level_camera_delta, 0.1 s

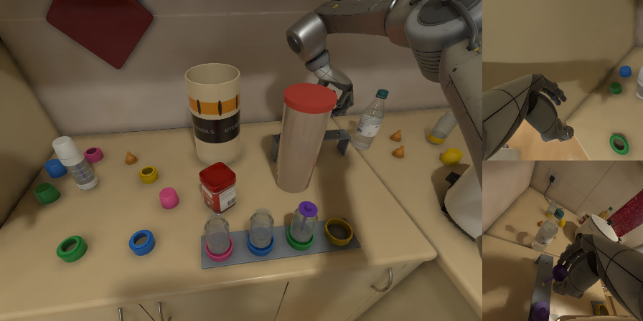R 269 366 638, 0 100 0, 98 0 -21, 35, tips 14 25 134, 26 76 135, 7 77 135, -11 46 62. L -471 264 230, 0 100 0, 99 0 -13, 56, tips 13 -15 134, 25 -86 136, 7 -87 135, -11 -44 71. Base. Head -8 42. Camera 547, 0 67 74, 100 0 0

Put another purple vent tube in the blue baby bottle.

R506475491500499500485t500508499i499497500m500497499r500499501 L500501501t500500500i500501500r500500500 B500500500 E501499
